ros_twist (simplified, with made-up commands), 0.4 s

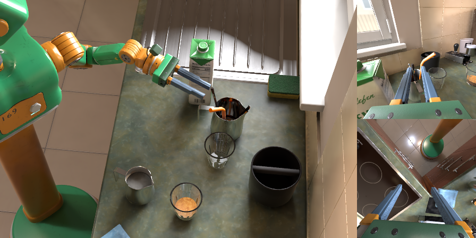R 347 -252 257, 0 0 -100, 0 100 0, 80. L 337 430 173, 91 38 -14, 38 -92 -3, 24. Camera 1039 -220 1472, -43 35 -83, 63 78 0

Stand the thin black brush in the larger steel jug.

right_twist: {linear: {x: -0.002, y: 0.001, z: 0.001}, angular: {x: 0.00, y: 0.00, z: 0.00}}
right_gripper: {position: 0.080}
left_twist: {linear: {x: -0.086, y: -0.016, z: 0.098}, angular: {x: -0.09, y: 0.44, z: -0.40}}
left_gripper: {position: 0.024}
